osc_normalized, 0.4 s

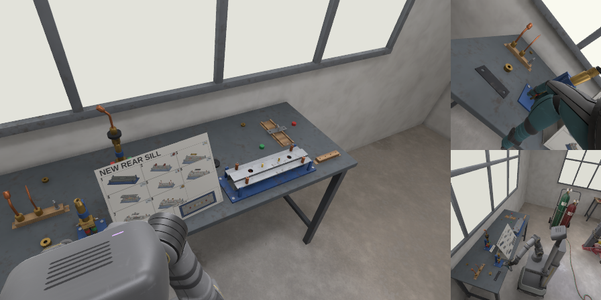R 397 287 84, 0 0 -100, 100 -8 0, 61, tips 12 -10 103, 13 89 104, 5 37 62. Base. Camera -173 117 960, 63 -39 -67, -48 -88 7

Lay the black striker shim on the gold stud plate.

[0.000, 0.000, 0.000, 0.000, 0.000, 0.000, -0.50, 0.000, 0.000, 0.000, 0.000, 0.000, 0.000, 0.000, 0.000, 0.000, 0.032, 0.246, 0.000]
